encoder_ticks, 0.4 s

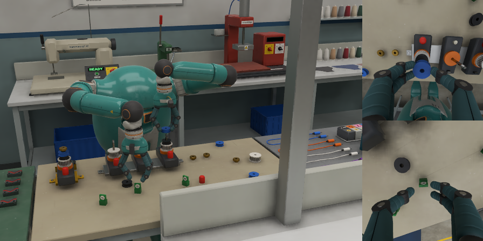R joints 125 42 -85 55 103 -90 -25, 652 -112 64, 1 0 -100, 41 91 1, 32, tips 0 -25 145, 12 24 147, -12 24 147. L joints 128 52 -67 102 -72 100 -8, 453 47 156, 1 0 -100, 0 -100 0, 28, tips 0 23 145, 12 -22 146, -12 -22 146. Torso joints 367. Base. Camera 1867 -319 688, -90 28 -33, 30 96 -1
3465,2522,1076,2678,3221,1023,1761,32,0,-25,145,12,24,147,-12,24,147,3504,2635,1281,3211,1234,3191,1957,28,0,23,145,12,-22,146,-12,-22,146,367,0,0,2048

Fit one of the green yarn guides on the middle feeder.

3455,2520,1076,2682,3216,1031,1763,32,0,-25,146,12,24,147,-12,24,147,3501,2637,1280,3212,1231,3189,1955,14,0,8,140,12,-10,142,-12,-10,142,367,0,0,2048
